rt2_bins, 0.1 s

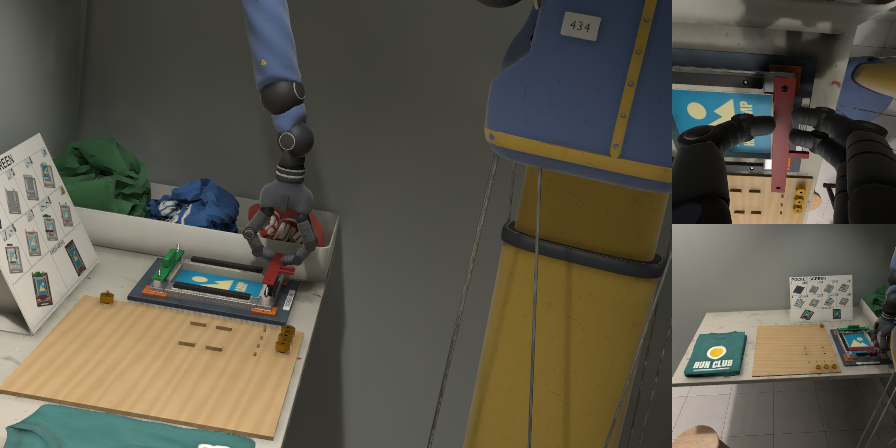R 64 -592 77, 2 1 -100, -30 95 0, 16, tips 0 -22 159, 15 17 160, -15 17 160. Camera 2032 233 803, -90 -33 -28, -38 91 15

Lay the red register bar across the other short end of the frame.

0 128 128 127 128 129 128 253 128 128 128 128 128 128 128 128 128
